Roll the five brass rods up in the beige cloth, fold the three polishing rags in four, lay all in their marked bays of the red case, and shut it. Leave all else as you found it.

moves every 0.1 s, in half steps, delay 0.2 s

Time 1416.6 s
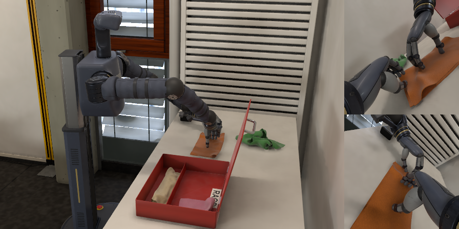C522 R548731726502600508528492596069t516505624i521589626m504589626r487590622l473591608e500634656 L558729753545581462434559547017t515469624i521437625m504437625r488436621l472434609e468682838

Lt500502501
hold
Lt500503501
R501502502
R500502504
R501502506
R502502508e500512496 Lt500504500
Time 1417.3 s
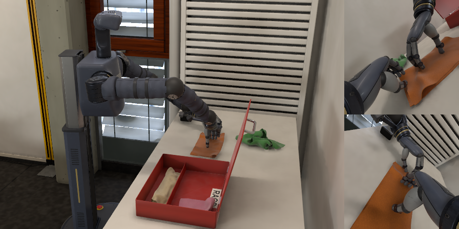C522 R548731727502600508528492596070t515504624i521589626m504589626r487590622l473591608e500634657 L558729753545581462434559547016t515468624i521437625m504437625r488436621l472434609e468683838

R503502510
R504502507t500502501
R503502510 Lt500504501
R501502511t500503501e501510502
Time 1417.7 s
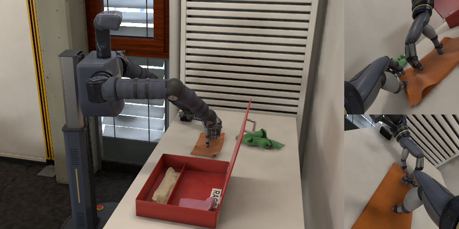C522 R549731728502600508528492596072t515502624i521589626m504589626r487590622l473591608e500635657 L558730753545581462434559547017t515469624i521437625m504437625r488436621l472434609e468683838

R500502509t500506500i500499500m500499500r500495500l500495501e500512496 Lt500504501
R502502508t501515500i500494500m500496500
R504502507t502527498i499488500m500493499
R503502505t502527497i499486499m500492499r500497500l500498500 Lt500504501
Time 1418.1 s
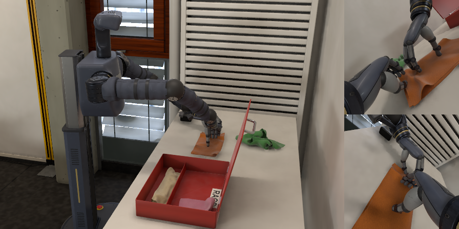C522 R549731730502600508528492596069t514504625i521589626m504589626r487587622l473588609e500637658 L558729753545581462434559547017t515469624i521437625m504437625r488436621l472434609e468683838

Rt501517497i500489499m500491499r500492500l500493500
Rt499479501i501511500m500507501r500505500l500503500
R500500500 Lt499505501
hold
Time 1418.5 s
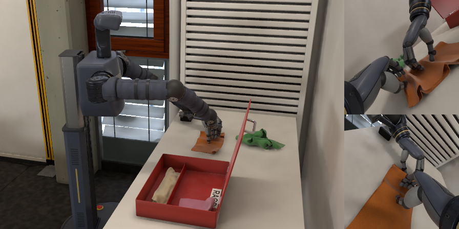C522 R550731731502600508528492596031t516531622i521574625m504579625r487581622l473582610e501637659 L558729753545581462434559547017t515469624i521437625m504437625r488436621l472434609e468682838

Rt500488499l500504499
Rt500493499
Rt501494499
hold
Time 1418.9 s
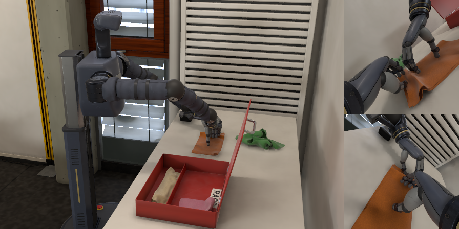C522 R550731731502600508528492596069t515505624i521589626m504589626r487589622l472590609e501637659 L558729753545581462434559547018t515469624i521437625m504437625r488436621l472434609e468682838

hold
Rt500499500
hold
Rt500500501e500510493 Lt500505501
R500502500498500501500t500501501
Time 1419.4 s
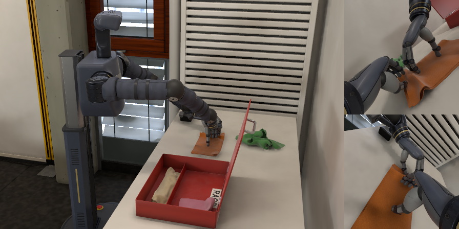C522 R550731731502600508528492596073t515501624i521589626m504589626r487589622l472591609e501637659 L558729753545581462434559547018t515469624i521437625m504437625r488436621l472434609e468682838

R502504499497500502500
R501504502496500500500t500501500
R501504502496500500500t500502500e501502506 Lt500505501
Re502510499
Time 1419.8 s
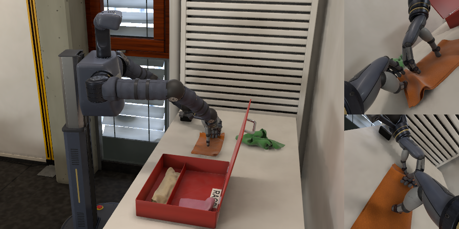C522 R550731731502600506528494596072t515502625i521589626m504589626r487589622l472591609e501637659 L558729753545581462434559547018t515470624i521437625m504437625r488436621l472434609e468682838

R502502499498500501500
Rt500503500
hold
hold
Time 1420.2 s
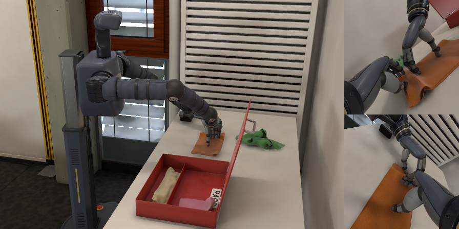C522 R550731731501600503528497596071t515503625i521589626m504589626r487589622l472591609e501637660 L558729753545581462434559547018t515470624i521437625m504437625r488436621l472434609e468682838

R500502500
hold
Rt500503500i500498500m500498500r500498500l500497501
R501502506t500505500i500496500m500495500r500495500l500495501
R504502511l500495500
R503502510t500505500i500496500m500495500r500496500l500498500
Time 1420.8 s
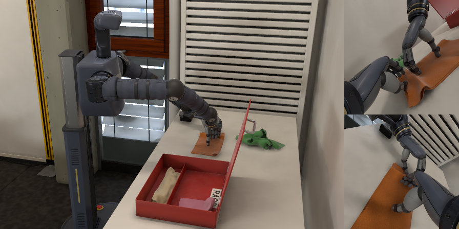C522 R550731731501600503528496596070t515504624i521589626m504589626r487589622l472591609e501637660 L558729753545581462434559547018t515470624i521437625m504437625r488436621l472434609e468682838

Rt500505500i500498500m500499499r500495500l500498499
Rt501523498i499489499m500494499r500495500l499499498
Rt503538493i499481498m500490498r500495500l499499498
Rt503536491i499481497m500488498r500495500l499498498
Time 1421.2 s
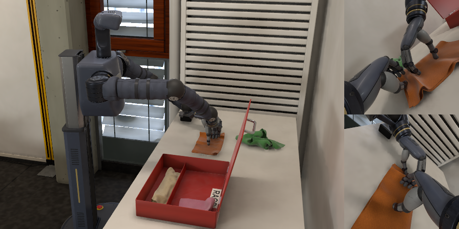C522 R550731733501600503528497596061t515508624i521584626m504584626r487583622l474582611e501638662 L558729753545581462434559547018t515470624i521437625m504437625r488436621l472434609e468682838

Rt499488501i500505500m500501500r500501500l499503499
Rt498476505i501511502m500505502r500501500 Lt499504501
R502500503t498477506i501509502m500503502r500499500l500499500e499508494
R503502510t499492501
